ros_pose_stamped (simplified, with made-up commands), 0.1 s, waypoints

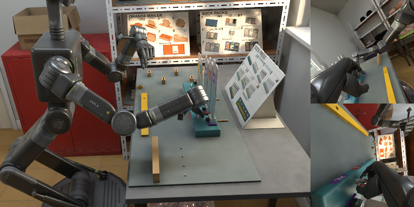R 621 -170 71, 51 27 -81, -45 90 1, 11, tips 15 29 125, 16 66 126, 7 45 63, -10 42 56, -22 41 51. L 394 73 228, 4 -51 -86, -22 83 -50, 18, tips 15 -23 124, 15 -70 125, 6 -43 74, -10 -40 66, -22 -39 60. Base. Camera 332 -1367 807, 7 87 -48, 99 -10 -4
right_pose: {position: {x: 0.6207, y: -0.1697, z: 0.0706}, orientation: {x: -0.216, y: 0.928, z: 0.075, w: 0.295}}
right_gripper: {position: 0.0113}
right_thumb: {thumb_x: 0.0152, thumb_y: 0.0291, thumb_z: 0.1246}
right_index: {index_x: 0.0160, index_y: 0.0663, index_z: 0.1255}
right_middle: {middle_x: 0.0067, middle_y: 0.0445, middle_z: 0.0632}
right_ring: {ring_x: -0.0097, ring_y: 0.0424, ring_z: 0.0564}
right_little: {little_x: -0.0220, little_y: 0.0412, little_z: 0.0514}
left_pose: {position: {x: 0.3944, y: 0.0727, z: 0.2278}, orientation: {x: 0.114, y: -0.957, z: 0.265, w: 0.012}}
left_gripper: {position: 0.0184}
left_thumb: {thumb_x: 0.0151, thumb_y: -0.0234, thumb_z: 0.1243}
left_index: {index_x: 0.0153, index_y: -0.0704, index_z: 0.1253}
left_middle: {middle_x: 0.0063, middle_y: -0.0433, middle_z: 0.0744}
left_ring: {ring_x: -0.0097, ring_y: -0.0404, ring_z: 0.0656}
left_little: {little_x: -0.0216, little_y: -0.0385, little_z: 0.0599}
base: {forward: 0.0000, left: 0.0000, turn_left: 0.000}

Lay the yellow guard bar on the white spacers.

right_pose: {position: {x: 0.6189, y: -0.1697, z: 0.1053}, orientation: {x: -0.217, y: 0.929, z: 0.070, w: 0.291}}
right_gripper: {position: 0.0186}
right_thumb: {thumb_x: 0.0152, thumb_y: 0.0238, thumb_z: 0.1245}
right_index: {index_x: 0.0151, index_y: 0.0701, index_z: 0.1255}
right_middle: {middle_x: 0.0067, middle_y: 0.0445, middle_z: 0.0702}
right_ring: {ring_x: -0.0097, ring_y: 0.0404, ring_z: 0.0635}
right_little: {little_x: -0.0210, little_y: 0.0392, little_z: 0.0573}
left_pose: {position: {x: 0.3937, y: 0.0722, z: 0.2280}, orientation: {x: 0.113, y: -0.958, z: 0.263, w: 0.008}}
left_gripper: {position: 0.0190}
left_thumb: {thumb_x: 0.0151, thumb_y: -0.0233, thumb_z: 0.1243}
left_index: {index_x: 0.0152, index_y: -0.0693, index_z: 0.1253}
left_middle: {middle_x: 0.0063, middle_y: -0.0433, middle_z: 0.0742}
left_ring: {ring_x: -0.0098, ring_y: -0.0404, ring_z: 0.0654}
left_little: {little_x: -0.0212, little_y: -0.0386, little_z: 0.0590}
base: {forward: 0.0000, left: -0.0001, turn_left: 0.000}
